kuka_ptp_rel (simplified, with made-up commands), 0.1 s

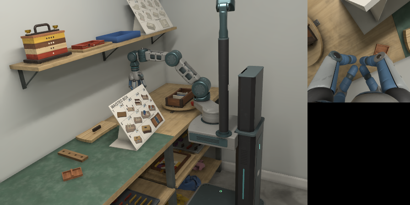R joints 42 -53 35 59 0 86 -5, 641 -24 182, 0 0 -100, 96 27 0, 18, tips 0 -21 155, 16 0 154, 0 16 154, -16 0 154. Torso joints 579. Base. Camera -528 1539 817, 52 -78 -35, -85 -52 -9

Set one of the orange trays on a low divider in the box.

PTP_REL {A1 -4.33, A2 3.86, A3 4.19, A4 -5.05, A5 -0.52, A6 1.23, A7 2.86}
GRIP(30.5)
